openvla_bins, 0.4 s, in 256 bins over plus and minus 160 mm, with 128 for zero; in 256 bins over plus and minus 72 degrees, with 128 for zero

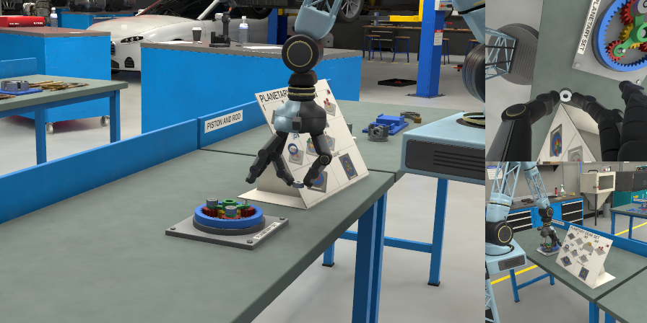R 125 34 1620, -2 97 23, -98 -7 21, 19, tips 0 -24 176, 30 102 173, 0 19 178, -30 102 174. Camera 1351, 3 -97 -22

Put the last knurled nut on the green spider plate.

64 132 94 128 132 129 6 128 128 128 128 125 130 128 128 128 128 127 129
